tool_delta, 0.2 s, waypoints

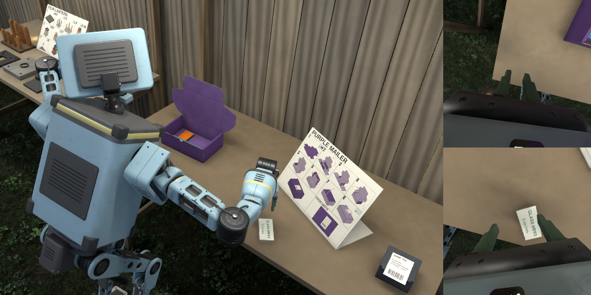R 202 1234 1177, 0 100 3, 99 0 -10, 81. L -422 1161 1678, 0 100 1, 83 0 -56, 25. Base. Camera 1324, 2 62 78, 100 -4 0

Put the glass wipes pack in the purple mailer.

R457534508500498496500 L500500500500500500500 B500500500
